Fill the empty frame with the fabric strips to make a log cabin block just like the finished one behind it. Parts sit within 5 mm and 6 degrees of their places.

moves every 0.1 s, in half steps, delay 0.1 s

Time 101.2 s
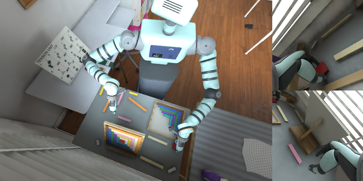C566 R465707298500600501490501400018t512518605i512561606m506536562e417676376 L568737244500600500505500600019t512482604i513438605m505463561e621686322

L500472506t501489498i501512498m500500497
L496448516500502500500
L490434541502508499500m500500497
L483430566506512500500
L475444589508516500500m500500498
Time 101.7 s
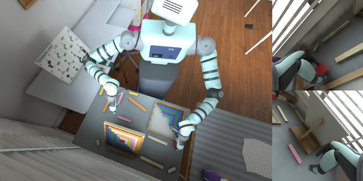C566 R465707298500600501490501400018t512518605i512561606m506536562e417676376 L566726250500600501509499600018t513482604i513439605m505463557e627683322

L469464604510520499500
L465486611510520499500m500500498
L467508611510520497500
L471528595510518497500
L478542572508514500500m500499498
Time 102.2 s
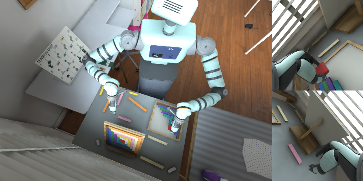C566 R465707298500600501490501400018t512518605i512561606m506536562e417676376 L558722278503600508526491596018t513482604i513439605m505463554e632687326

L488542543506508500500
L496532520
L499520509
L501508504
L501500502
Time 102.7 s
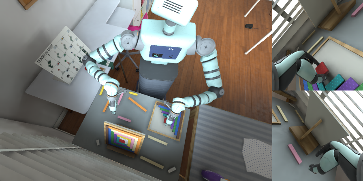C566 R465707298500600501490501400018t512518605i512561606m506536562e417676376 L555731286503599511531488594019t513482604i513439605m505462552e631691329

hold
hold
hold
L505508503t500494499i501506499
L509516503497498499500t500501500i500501500
L509512503i500499500
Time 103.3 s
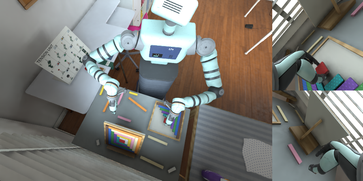C566 R465707298500600501490501400018t512518605i512561606m506536562e417676376 L556733286503599511530488595019t512483604i513439605m505462552e632692330

L507504502500498500500t500501500i500498500
L502498499510500497500t500501500i500498500
L496494501515500495500t500503500i500497500
L499492511511500496500t500507500i500493500m500501504
L506492521m500502506
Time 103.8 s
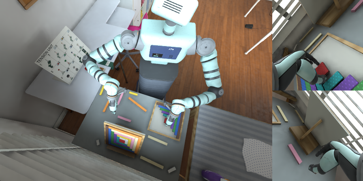C566 R465707298500600501490501400018t512518605i512561606m506536562e417676376 L556734287506598518529481594024t512486604i513435606m505462552e630691329

L511492524i500496500m500501507
L511492524m500500505
L507494517m500500504
L504494505
L499488498
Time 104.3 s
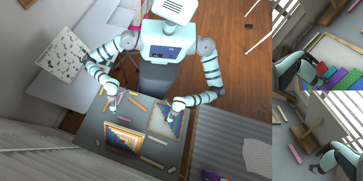C566 R465707298500600501490501400018t512518605i512561606m506536562e417676376 L558733292506598519529480594032t512491604i513430606m505464561e633691330

L498484494m500500501
L499488496
hold
hold
hold
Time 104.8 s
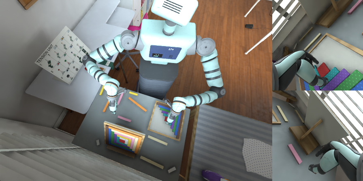C566 R465707298500600501490501400018t512518605i512561606m506536562e417676376 L558731290506598519529480594032t512491604i513430606m505464562e633690329

L501474502t500495500i500505500
L500452500i500509500
L503436501i500504500
L503432501t500496500i500505500
L501448502t500496500
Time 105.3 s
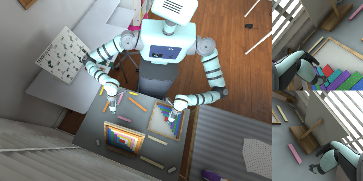C566 R465707298500600501490501400018t512518605i512561606m506536562e417676376 L558719290506598519529481594023t512486604i513436606m505464562e633683325

L501470502t501500500i500502500
L503486501t501496500i501506499m500500499
Lt500498500i500501500m500499500
Lt500497499i500503499
Lt500499500i500498500m500500501
hold
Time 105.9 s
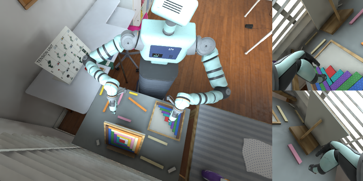C566 R465707298500600501490501400018t512518605i512561606m506536562e417676376 L558715290506598519529480594017t513482604i513440605m505463562e633681324

Lt500501500 B500500496
B499500488
B499500479
B499499471
B498499464
B497499456
